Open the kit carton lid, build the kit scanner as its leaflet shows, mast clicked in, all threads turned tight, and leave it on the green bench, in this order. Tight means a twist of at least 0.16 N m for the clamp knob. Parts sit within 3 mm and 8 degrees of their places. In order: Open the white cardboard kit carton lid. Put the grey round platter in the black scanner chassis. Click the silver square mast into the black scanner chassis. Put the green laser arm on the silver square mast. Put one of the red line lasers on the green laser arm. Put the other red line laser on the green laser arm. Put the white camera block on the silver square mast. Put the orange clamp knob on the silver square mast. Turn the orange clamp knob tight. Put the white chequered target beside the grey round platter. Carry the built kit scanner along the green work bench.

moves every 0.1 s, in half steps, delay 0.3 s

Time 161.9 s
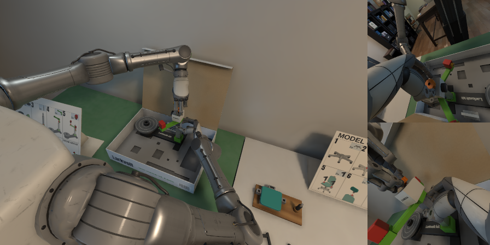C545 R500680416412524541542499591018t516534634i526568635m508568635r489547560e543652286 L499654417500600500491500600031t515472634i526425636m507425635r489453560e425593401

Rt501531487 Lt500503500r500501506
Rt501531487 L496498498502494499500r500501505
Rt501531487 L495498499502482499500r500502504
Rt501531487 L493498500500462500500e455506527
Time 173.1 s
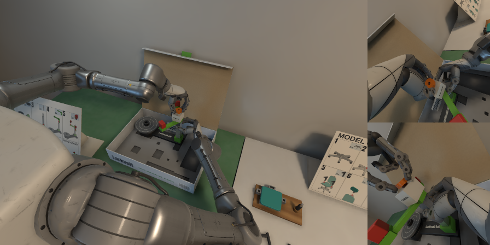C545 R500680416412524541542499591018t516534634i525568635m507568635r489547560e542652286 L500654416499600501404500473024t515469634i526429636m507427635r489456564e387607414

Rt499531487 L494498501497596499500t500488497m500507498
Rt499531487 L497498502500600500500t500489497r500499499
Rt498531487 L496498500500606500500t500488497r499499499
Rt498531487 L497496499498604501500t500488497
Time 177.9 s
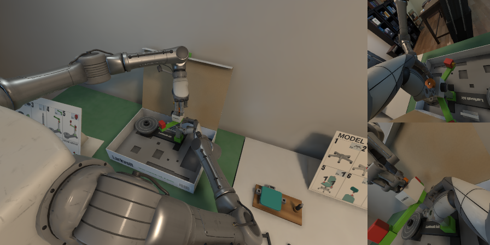C545 R500680416412524541542499591018t516534634i525568635m507568635r489547560e543652286 L500654417501600500490500599027t515471634i526428635m506427635r489453560e424594402

Rt496531487 Lt499504500i500495500m500495500r500501501
Rt496531487 Lt499506500i500495500r500502505
Rt496531487 Lt499507500r501503507
Rt496531487 L493498497500492500500t499504501r501502507
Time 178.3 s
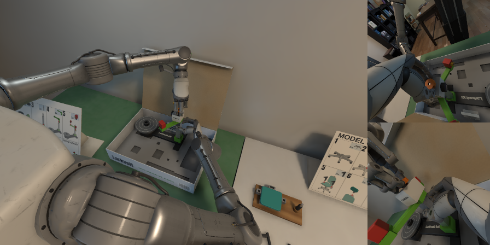C545 R500680416412524541542499591018t516534634i525568635m507568635r489547560e543652286 L500654416500600500491500600032t515473633i526424635m506424635r489454561e425593401

Rt496531487 L495498499500480500500t500501501r500501506e479498512
Rt496531487 L495498499500460500500
Rt496531487 L495496499499440498500t500499500i500499501
Rt496531487 L493498500499426498500t501496500i500502501m500503501r500500501
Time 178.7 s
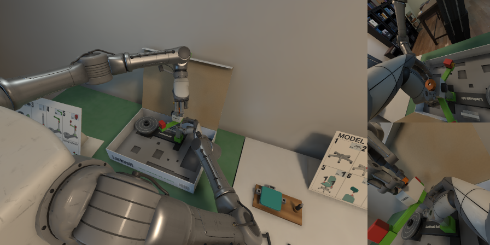C545 R500680416412524541542499591018t516534634i525568635m507568635r489547560e543652286 L500654416500600500484500599042t514479634i526421635m506421635r489457569e422593403

Rt495531487 L493498500499414498500t501494500i500506500m500506500
Rt495531487 L496498498501414497500m500505500e407504532
Rt495531487 L500496496501420497500t501495500i500506500m500505500
Rt495531487 L500496496498436497500t501496500i500505500m501500500
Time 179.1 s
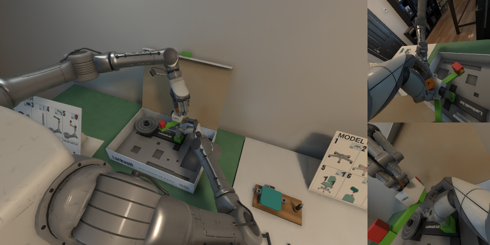C545 R500680416412524541542499591018t516534634i525568635m507568635r489547560e543652286 L499655416499600501436499577036t514475634i526423636m506424635r489457571e403597412

Rt495531487 L500498496498454497500t500499500i500499500m500501500
Rt495531487 L498498497501482497500t500494498i499501499m500503498r500500499
Rt495531487 L496498498501510497500t501487496i499504498m499507497r500500497
Rt495531487 L496498500499536498500t501484495i499507498m500508497
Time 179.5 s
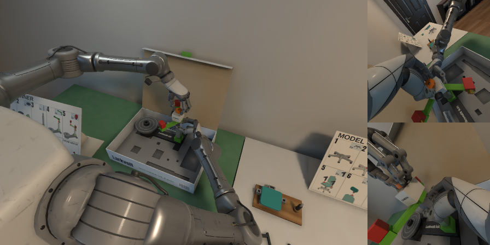C545 R500680416412524541542499591018t516534634i525568635m507568635r489547560e543652286 L500654416499600500408499539028t515472634i526429635m507426635r489457571e391595416

Rt495531487 L496498500500560500500t501486496r500500497
Rt495531487 L497498499500576500500t501486497i499507499m500508498r500500497
Rt495531487 L499496498500586500500t500487497r500500497
Rt495531487 L498496497500586500500t500486497r500499497
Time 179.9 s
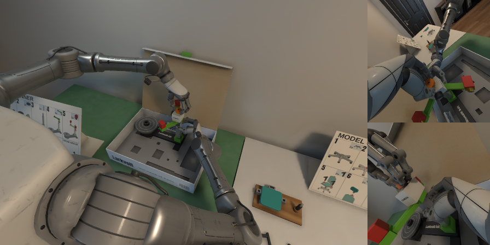C545 R500680416412524541542499591018t516534634i525568635m507568635r489547560e543652286 L499655416500600500419500559024t515469633i525429635m507427635r489457568e396596415

Rt495531487 L498498497501582502500t500487496i499506498r500499497
Rt495531487 L498498497501566502500t500493498i500503499m500503499r500500499
Rt495531487 L497498495501546502500t500499500i500499500m500499500r500501502
Rt495531487 L497498495501526502500t500499500
